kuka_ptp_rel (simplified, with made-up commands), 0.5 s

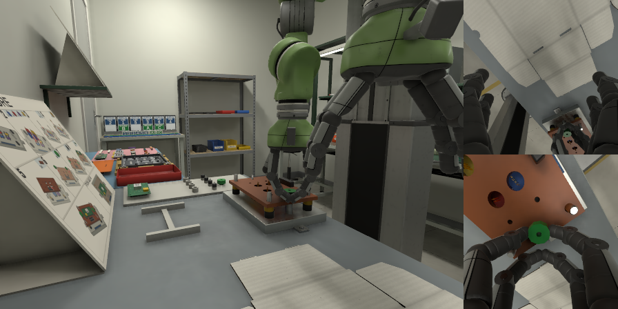R joints -53 11 24 70 131 133 41, 362 175 69, 0 1 -100, -80 60 0, 19, tips 17 -19 145, 18 16 145, -18 6 145, -18 -3 145. L joints 32 -25 78 62 115 153 -130, 404 398 173, 0 0 -100, 83 -56 0, 126, tips 18 74 147, 18 -74 147, -18 -74 147, -18 74 147. Torso joints 768. Base. Camera 661 585 228, -38 -91 -16, -92 39 -1

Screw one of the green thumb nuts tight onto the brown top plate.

R: PTP_REL {A1 0.00, A2 -0.05, A3 0.03, A4 0.10, A5 -0.04, A6 0.13, A7 0.33}
R: GRIP(31.6)
R: SET_thumb({thumb_x -1.5, thumb_y -25.3, thumb_z 8.1})
R: SET_index({index_x 1.5, index_y 32.8, index_z 14.3})
R: SET_middle({middle_x 0.0, middle_y 33.1, middle_z 16.6})
R: SET_ring({ring_x 0.0, ring_y -32.2, ring_z 16.6})
